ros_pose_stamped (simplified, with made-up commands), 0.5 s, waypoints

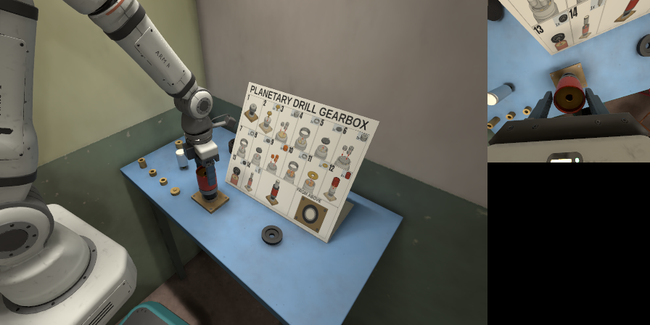R 446 -92 106, 0 0 -100, -46 -89 0, 64. Base. Camera 35 -482 593, 66 42 -63, 51 -86 -3
pose: {position: {x: 0.4456, y: -0.0924, z: 0.1060}, orientation: {x: 0.972, y: -0.234, z: 0.000, w: 0.001}}
gripper: {position: 0.0645}
base: {forward: 0.0000, left: 0.0000, turn_left: 0.000}

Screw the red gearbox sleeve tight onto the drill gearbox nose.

pose: {position: {x: 0.4456, y: -0.0925, z: 0.1062}, orientation: {x: 0.969, y: -0.246, z: 0.000, w: 0.001}}
gripper: {position: 0.0525}
base: {forward: 0.0002, left: 0.0000, turn_left: 0.000}
